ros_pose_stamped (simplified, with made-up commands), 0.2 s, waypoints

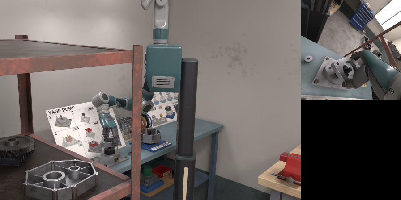R 292 12 111, 7 8 -99, -62 79 2, 78, tips 14 1 125, 24 94 126, 6 94 125, -10 43 56, -22 42 51. Base. Camera 49 1605 706, 3 -97 -23, -100 -3 3
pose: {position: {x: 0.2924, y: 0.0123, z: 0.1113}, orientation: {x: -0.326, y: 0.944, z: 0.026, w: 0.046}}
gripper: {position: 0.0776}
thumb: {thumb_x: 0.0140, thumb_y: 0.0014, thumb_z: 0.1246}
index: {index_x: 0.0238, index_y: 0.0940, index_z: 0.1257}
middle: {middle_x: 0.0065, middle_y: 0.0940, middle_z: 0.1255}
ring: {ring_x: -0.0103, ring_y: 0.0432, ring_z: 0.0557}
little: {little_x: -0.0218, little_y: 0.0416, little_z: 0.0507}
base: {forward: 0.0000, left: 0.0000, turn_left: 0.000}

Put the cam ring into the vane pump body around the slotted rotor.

pose: {position: {x: 0.2921, y: 0.0122, z: 0.1070}, orientation: {x: -0.326, y: 0.944, z: 0.026, w: 0.046}}
gripper: {position: 0.0625}
thumb: {thumb_x: 0.0166, thumb_y: 0.0468, thumb_z: 0.1172}
index: {index_x: 0.0209, index_y: 0.0699, index_z: 0.1256}
middle: {middle_x: 0.0066, middle_y: 0.0698, middle_z: 0.1218}
ring: {ring_x: -0.0101, ring_y: 0.0426, ring_z: 0.0558}
little: {little_x: -0.0214, little_y: 0.0415, little_z: 0.0507}
